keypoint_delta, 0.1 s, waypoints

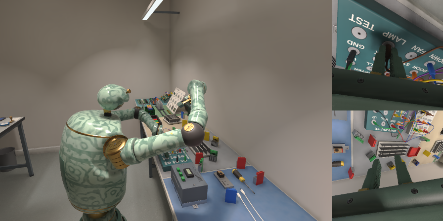R 141 343 1047, -3 86 52, -63 -42 65, 27. L -1 666 1186, 29 94 16, -48 -1 88, 10. Base. Camera 730, 0 28 96, 100 1 0

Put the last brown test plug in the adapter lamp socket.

R502501500501500500501500500 L503512502501500488491500506 B500500500
